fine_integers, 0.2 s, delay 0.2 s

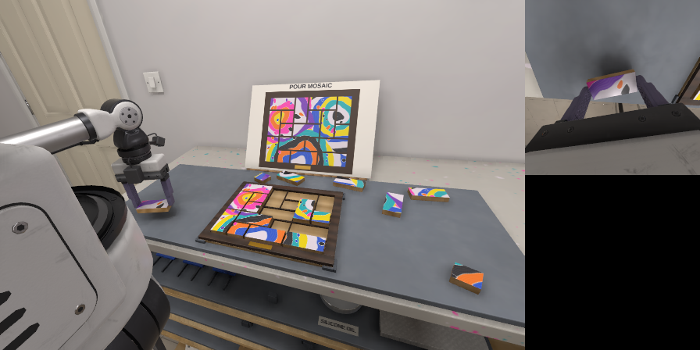R 568 280 62, -1 -1 -100, 32 -95 1, 80. Base. Camera 194 -193 389, 81 35 -47, 35 -93 -9
56811,28008,6212,30913,5055,-173,8044,0,0,0

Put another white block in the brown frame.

61571,18298,7336,30980,-4954,-151,7067,-3,-4,0
